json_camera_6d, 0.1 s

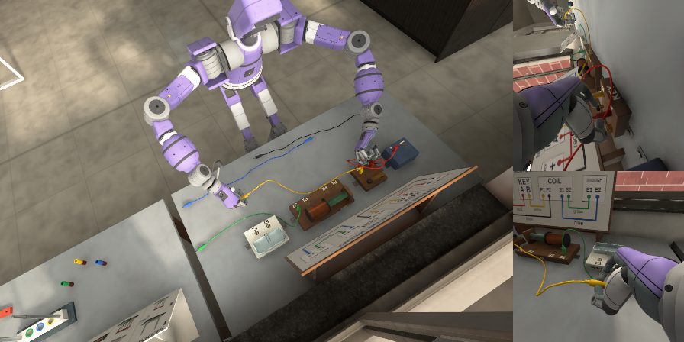R -48 114 1166, 58 14 80, 45 77 -46, 1, tips 17 34 106, 19 56 108, 7 45 62, -10 43 56. L 497 -36 1200, 49 87 3, 86 -49 16, 15, tips 17 -26 107, 17 -68 108, 6 -44 73, -10 -40 65. Base. Camera 1158, -12 -45 -88
{"right": {"position": [-0.048, 0.114, 1.166], "rotation": [0.680, -0.624, -0.384, 0.448, 0.769, -0.457], "gripper": 0.001, "thumb": [0.017, 0.034, 0.106], "index": [0.019, 0.056, 0.108], "middle": [0.007, 0.045, 0.062], "ring": [-0.010, 0.043, 0.056]}, "left": {"position": [0.497, -0.036, 1.200], "rotation": [-0.150, 0.053, 0.987, 0.860, -0.486, 0.157], "gripper": 0.015, "thumb": [0.017, -0.026, 0.107], "index": [0.017, -0.068, 0.108], "middle": [0.006, -0.044, 0.073], "ring": [-0.010, -0.040, 0.065]}, "base": [0.000, 0.000, 0.000]}

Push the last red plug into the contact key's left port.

{"right": {"position": [-0.018, 0.095, 1.208], "rotation": [0.677, -0.649, -0.346, 0.491, 0.749, -0.445], "gripper": 0.000, "thumb": [0.017, 0.043, 0.102], "index": [0.020, 0.047, 0.103], "middle": [0.007, 0.045, 0.062], "ring": [-0.010, 0.043, 0.056]}, "left": {"position": [0.478, -0.062, 1.190], "rotation": [-0.175, 0.052, 0.983, 0.859, -0.479, 0.178], "gripper": 0.014, "thumb": [0.017, -0.026, 0.107], "index": [0.017, -0.068, 0.108], "middle": [0.006, -0.044, 0.074], "ring": [-0.010, -0.040, 0.065]}, "base": [0.000, 0.000, 0.000]}
